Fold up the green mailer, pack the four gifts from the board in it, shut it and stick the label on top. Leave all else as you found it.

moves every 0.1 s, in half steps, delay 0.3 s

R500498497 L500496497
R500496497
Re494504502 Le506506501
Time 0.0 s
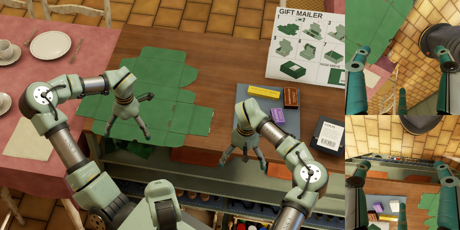C552 R551850478500600500418500557142t500418647i571541647m429541647e587790417 L453840503500600500582500443142t500582647i571459647m429459647e400757462

Re494508502 Le506510498
Re493512500 Le505518494
Re492514499 L499494496e506522491
Re489516498 Le506526488
Re489518498 Le508528487
Re487520500 Le510528487
Re487518500 Le512526489
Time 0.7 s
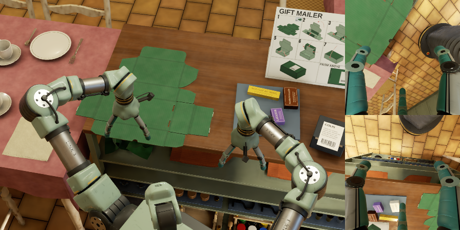C552 R551850478500600500418500557142t500418647i571541647m429541647e587791417 L453840503500600500582500443142t500582647i571459647m429459647e400759461

Re487516500 L500496497e511524492
Re490514500 L502498496e509520496
R499498496e491512502 Le509514498
L500498497
hold
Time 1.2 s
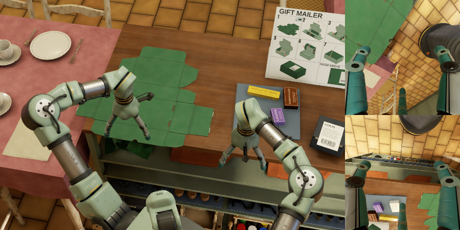C552 R551850478500600500418500557142t500418647i571541647m429541647e585795416 L453840503500600500582500443142t500582647i571459647m429459647e401765457

hold
hold
hold
B501502502
B504509507
B509518514
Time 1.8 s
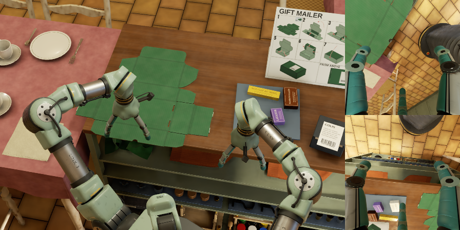C552 R551850478500600500418500557142t500418647i571541647m429541647e584796416 L453840503500600500582500443142t500582647i571459647m429459647e401766457

B513529521
B517538528
L494502505 B521547535
B524553540
B525559544
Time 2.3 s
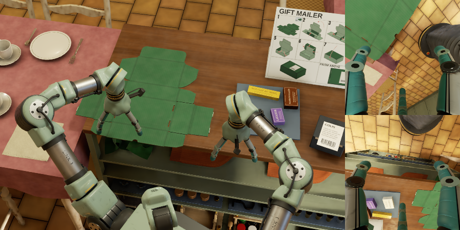C552 R542850488499600500415500553142t500418647i571541647m429541647e578796425 L443840508500600500585500447142t500582647i571459647m429459647e395766460

B526562546
B527563548
B528563547
B527562546
B525558543
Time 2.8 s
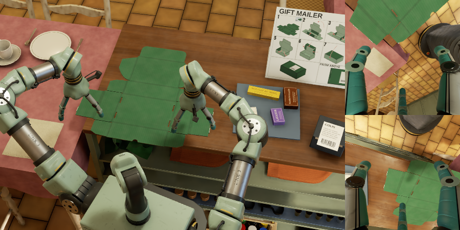C552 R500850524500600500408500538142t500418647i571541647m429541647e545796470 L399840528500600500592500462142t500582647i571459647m429459647e358766472

B523552539
B520545534
B516537528
B512528521
B509518514
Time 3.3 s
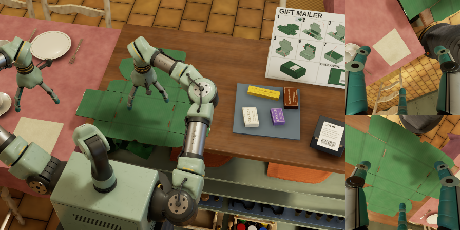C552 R462850549500600500403501525142t500418647i571541647m429541647e518796498 L362840539500600500597499474142t500582647i571459647m429459647e332766477

hold
hold
hold
hold
hold
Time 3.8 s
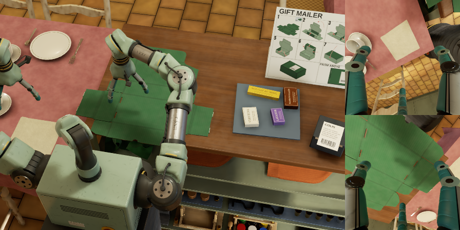C552 R446850557500600500402500520142t500418647i571541647m429541647e502796512 L347840541500600500598500480142t500582647i571459647m429459647e317766478

hold
hold
hold
hold
hold
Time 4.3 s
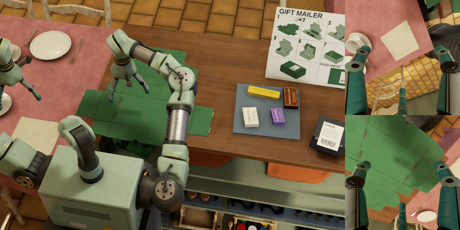C552 R446850556500600500402500520142t500418647i571541647m429541647e501796512 L347840541500600500598500480142t500582647i571459647m429459647e317766478

hold
hold
hold
hold
hold
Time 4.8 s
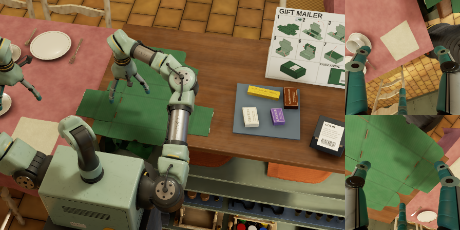C552 R447850556500600500402500520142t500418647i571541647m429541647e502796512 L347840541500600500598500480142t500582647i571459647m429459647e317766478

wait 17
L499496496502496499500
L494494495502494496500
L490494493504490492500
L486492491506486491500
L482494489506480488500
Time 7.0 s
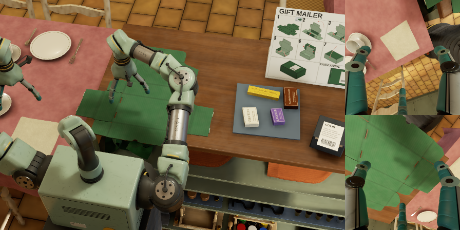C552 R447850556500600500402500520142t500418647i571541647m429541647e502796512 L347840541500600500598500480142t500582647i571459647m429459647e317766478

L479494488506478485500
L479496488506474481500
L480498487508472477500e453556468
L483500488508470474500e449568469
L487504490507470472500e447578470
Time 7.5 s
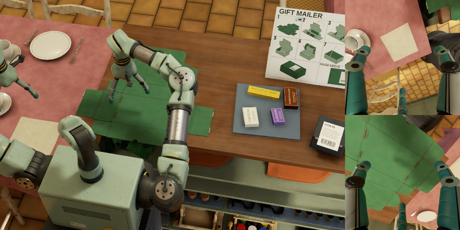C552 R447850556500600500402500520142t500418647i571541647m429541647e502796512 L344839540507600504599493491142t500582647i571459647m429459647e312770473

L492508493504470469500e452582476
L502510496504472465500e456588481
L511512502502474463500e460596490
L524512505501476462500e464604499
L536512511500478460500e471610512
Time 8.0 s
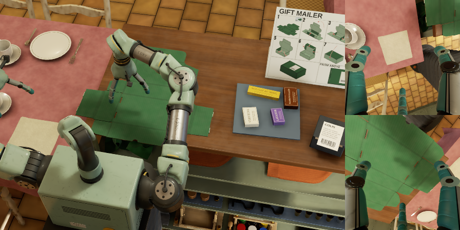C552 R447850556500600500402500520142t500418647i571541647m429541647e502796512 L341840539526596512595472512142t500582647i571459647m429459647e300787464

L549508515499482458500e479614526
L563504520496486458500e488610537
L574500522494490459500e497606555
L585494523492494463500e508602567
Re494504502 L591492524490500470500e520596580
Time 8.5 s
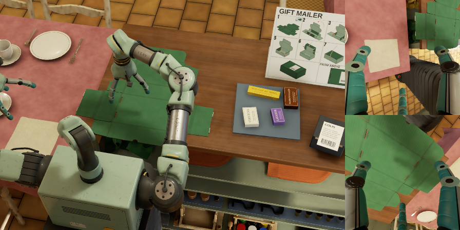C552 R447850556500600500402500520142t500418647i571541647m429541647e502796512 L347843541550584519580447527142t500582647i571459647m429459647e294809466

L594492522489506478500e529582591
L590496520489510488500e538564597
L585502516488514501500e543544597
L574510512490514513500e549524598
L562516509489516526500e551508594
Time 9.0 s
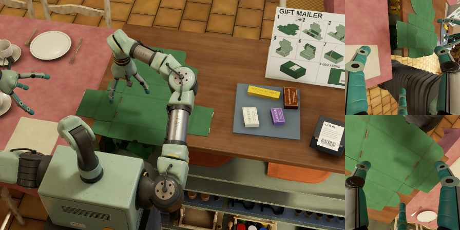C552 R447850556500600500402500520142t500418647i571541647m429541647e502796512 L365842546568572515566432532142t500582647i571459647m429459647e297827481

L550518507490514533500e553496587
L540516507490514540500e555484586
L530512507493510543500
L523508508495508546500
L518494507497504545500
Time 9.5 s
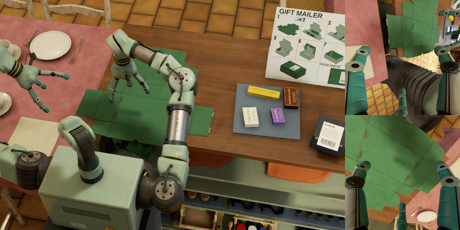C552 R447850556500600500402500520142t500418647i571541647m429541647e502796512 L378845549559581501577444531142t500582647i571459647m429459647e307829500

L515486506498502544500
L512482506499498541500
R502498496 L509478506502496539500
L508476507502496536500
L506474505503496530500
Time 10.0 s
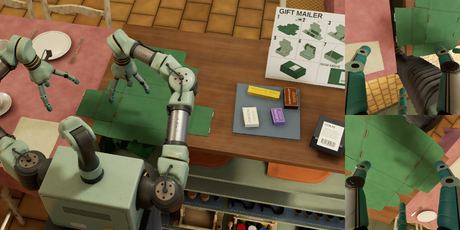C552 R447850556500600500402500520142t500418647i571541647m429541647e502797512 L382846551530595496592472528142t500582647i571459647m429459647e318820512

L505474504505494526500
L504476502504494522500e526468518
L503480500503494518500e522478516
L502484499502496513500
L503490498
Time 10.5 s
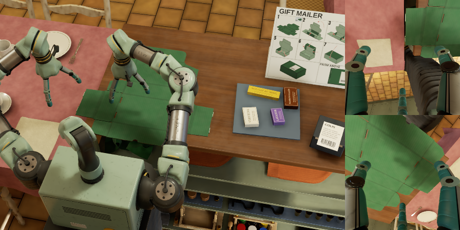C552 R447850556500600500402500520142t500418647i571541647m429541647e502797512 L382843552510600498595492531142t500582647i571459647m429459647e324812517

hold
hold
L500496497501500502500
hold
hold
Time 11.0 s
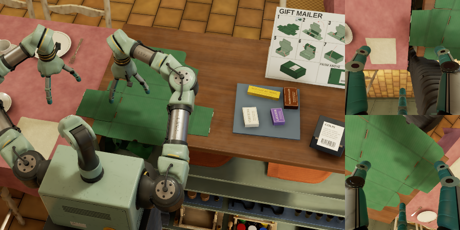C552 R447850556500600500402500520142t500418647i571541647m429541647e502796512 L382840553501600500594499534142t500582647i571459647m429459647e327808519

L503496498
R501500492500494500500t500507500i494497500m506497500 L516502501500494500500
R500506483502482499500t500512500i490494500m510494500 L547518512500480500500e535504526
R498514471502468499500t500511500i490494500m510494500 L580532523500464500500e560506543
R498520464503458498500t500509499i491495499m509495499 L603542530500456500500
R498520461502456496500t500506500i491495500m509495500 L611546531500452500500
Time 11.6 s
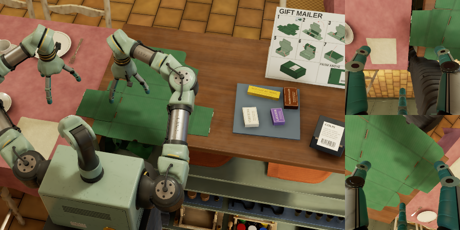C552 R447850556500600500402500519139t500423647i567539647m433539647e502796512 L383840553500600500594500535142t500582647i571459647m429459647e328808520

R497520460502454496500t500505500i490495500m510495500 L611546531500452500500
R496520461502454496500t500505500i490494500m510494500 L610546533502450499500e595532549
R496520461500454497500t500507500i490494500m510494500 L610546533502450499500e598528544
R496520461502454499500t500508500i490494500m510494500 L610546533502452499500e606530541
R497520460500456497500t500508500i490494498m510494498 L611546531500452500500
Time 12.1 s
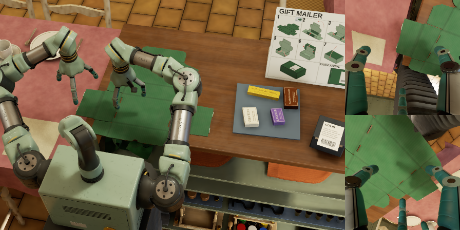C552 R446854550502600502400502493109t500435647i553531647m447531647e505797512 L401848559500600499580501559142t500582647i571459647m429459647e342811529

R497520460503456498500t500508500i490494494m510494494 L611546531501452502500e609530528
R496520461502456496500t500509500i490494490m510494490 L610546533503452500500e607526522
R489518456502452499500t500509500i489494488m511499488 L611546534503450500500m499503500
R472516446502442496500t500512494i490494492m510511493 L619552541502444503500m491517502
R500498497500500500500t500512490i491495496m508519500 L500498497500500500500m486523503
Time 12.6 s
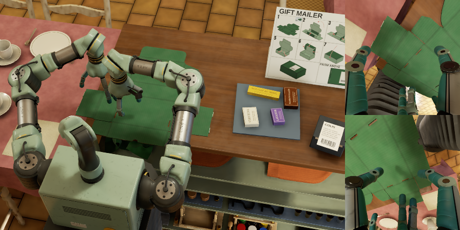C552 R446859543504600504407505463075t500447647i537521644m463516644e508798511 L423859566500600499555501583142t500582647i571459647m431454646e362817537

R487492490503490498500t500512487i493496498 L480488490501506504500m483525502
Rt500511491i496497499 Lm482527502
Rt500510495 Lm490517499
Rt500498501i498499499m501508501 Lm492514499
Rt500499500i495497498m505507499
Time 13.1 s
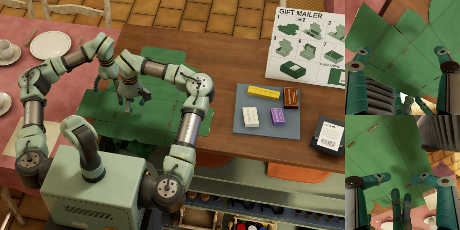C552 R451862544498600499406497467037t500466637i522513633m480500630e514803511 L432863568509600501552494585142t500582647i571459647m433452646e365822537

R493496490t500504500i500500501m498506502
R504498459504486495500t500507499i501501501m496508503 L506494501
R520500427504482495500m495511503 L507494502m495511500
R521506412504468495500m498514502 L528504511499478508500
R508510421505456494500m500514502 L557516522497464512500m497509500
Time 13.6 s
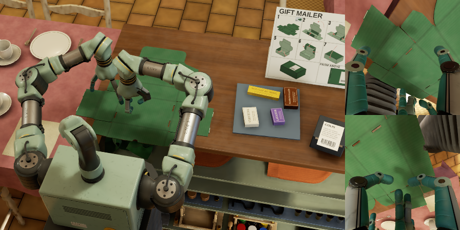C552 R452862544501600502406501465029t500474633i518510632m480500630e514801510 L430863567506600500551497586142t500582647i571459647m427460646e365821537

R499514446504452492500m503504500 L574532529496454515500m504495501
R488516461504452492500m503499500 L580544533498452514500m504493501
R481518472504450495500 L567560529498458511500m504492500
R476516475504450495500 L548578521500468507500m503495500
R475516476504452495500 L526584511501480504500
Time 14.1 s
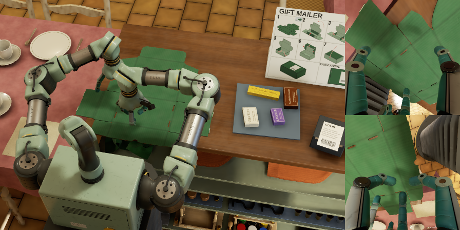C552 R454864530503600505417505444032t500477633i520511633m478514633e519800509 L439866571500600499534501594142t500582647i571459647m425466647e381821539

R475516476504452495500 L510578503m501498500
R475516476504452495500 L502564499
R475516476504452495500 L499550498
R476516478504452495500 L498542497
R477518480504452495500 L496552495
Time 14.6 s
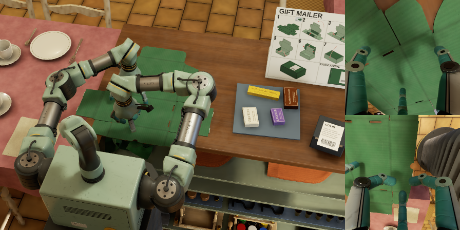C552 R450867526505600508439509421030t500477633i520511633m480512633e515800510 L447880575495600498516503599142t500582647i571459647m429460647e390828538

R478520481502452496500 L497554492
R481518484502454496500 L499552488m501501501
R486514488500466497500 L498552487m502501501
R492506496502480499500
hold
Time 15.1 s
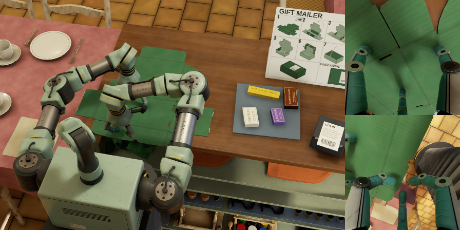C552 R444871521505599513470514406030t500477633i520511633m480512633e510800511 L447884575500600500516500599142t500582646i572459646m428459646e388832538

Li498499501
Lt500498501
Lm502500502
Lm503500502
Lt500497502i497499501
R504498502
